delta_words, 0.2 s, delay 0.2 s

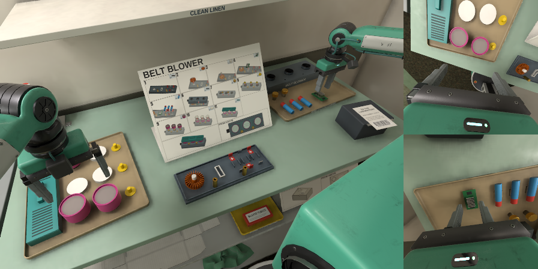R 473 551 816, 0 100 -1, -91 -1 -42, 40. L -287 423 289, 0 100 0, 85 0 52, 110. Base. Camera 610, -3 70 71, 100 4 0

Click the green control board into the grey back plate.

R down 18 near 1 tipright 1 L right 0 tipaway 0 B500500500
